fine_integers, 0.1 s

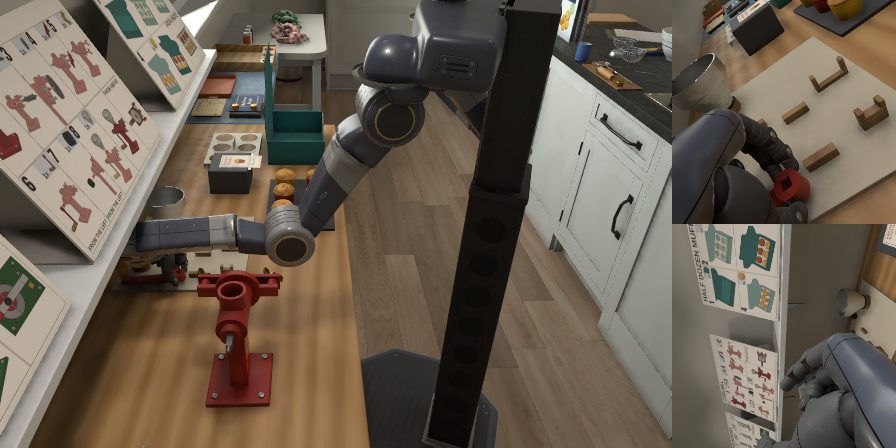R 220 -216 385, 7 87 48, 90 15 -41, 29, tips 15 16 124, 15 77 125, 7 43 74, -10 40 66, -21 39 60. L 508 273 31, -7 -18 -98, -30 94 -15, 24, tips 15 -25 125, 24 -65 126, 6 -64 126, -10 -40 66, -22 -39 60. Base. Camera -113 1075 781, 26 -80 -54, -95 -32 2
21983,-21643,38522,-9884,-5382,-10492,2899,1468,1621,12423,1472,7719,12549,662,4322,7430,-979,4027,6587,-2143,3876,5959,50837,27335,3134,4549,-29982,2563,2417,1508,-2544,12458,2380,-6534,12602,595,-6387,12560,-1001,-4040,6617,-2165,-3905,5978,0,0,0

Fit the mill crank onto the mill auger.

21981,-21629,38527,-9879,-5382,-10494,2888,1458,1544,12414,1444,7687,12519,623,4333,7361,-982,4027,6501,-2109,3923,5924,50869,27362,3132,4549,-29982,2561,2206,1522,-2490,12436,2356,-6479,12569,595,-5836,12554,-1009,-4070,6624,-2150,-3909,5976,-3,-4,-3
